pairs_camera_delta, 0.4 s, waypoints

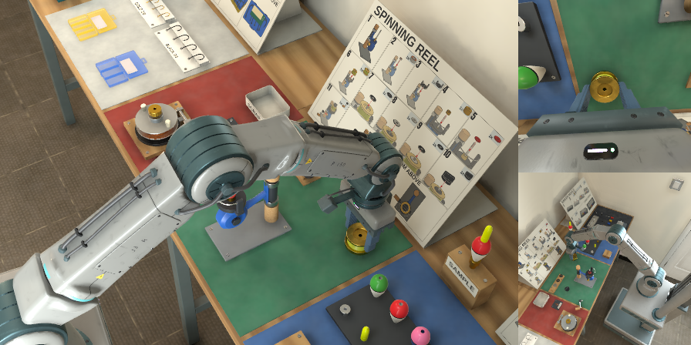R 195 118 1366, -1 63 78, -50 -67 54, 52. Base. Camera 1168, 0 -63 -78

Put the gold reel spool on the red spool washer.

position x=-81 y=-84 z=-95 grip=-10 | base forward=+0 left=+0 turn_left=+0.0
